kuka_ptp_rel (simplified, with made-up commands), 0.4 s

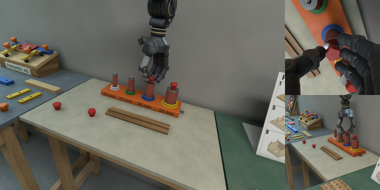R joints 33 40 1 95 -1 45 11, 660 -382 142, 0 0 -100, 73 -68 0, 24, tips 0 -23 176, 30 16 176, 0 24 179, -30 16 176. Torso joints 571. Camera 49 -370 384, 87 2 -49, 9 -99 12

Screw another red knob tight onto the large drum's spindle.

PTP_REL {A1 -5.66, A2 0.21, A3 -8.02, A4 0.07, A5 7.58, A6 0.06, A7 30.29}
GRIP(9.1)
SET_thumb({thumb_x 0.0, thumb_y -4.1, thumb_z 1.7})
SET_index({index_x 0.0, index_y -1.2, index_z 0.0})
SET_middle({middle_x 0.0, middle_y 5.1, middle_z 1.4})
